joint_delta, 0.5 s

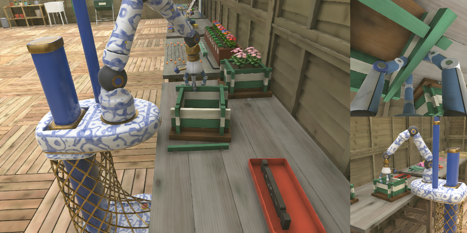R joints -35 21 0 116 1 39 -46, 400 245 165, 5 5 -100, 15 99 6, 40, tips 0 -11 147, 30 18 148, -33 20 148. Torso joints 588. Base. Camera 321 -915 661, -2 87 -49, 100 0 -5

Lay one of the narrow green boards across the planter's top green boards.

R499502500501499496501512t500495499i508504500m493504500
